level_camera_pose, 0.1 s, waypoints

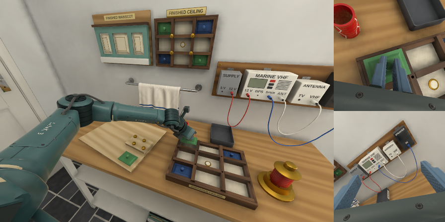R 520 91 51, 31 7 95, 86 40 -31, 110. L 114 410 461, 47 78 41, 65 0 -76, 13. Base. Head 21 30. Camera 499, 0 50 87, 100 0 0
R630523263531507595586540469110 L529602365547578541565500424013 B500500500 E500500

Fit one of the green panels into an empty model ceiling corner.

L529604365548578540564500423000 E497501
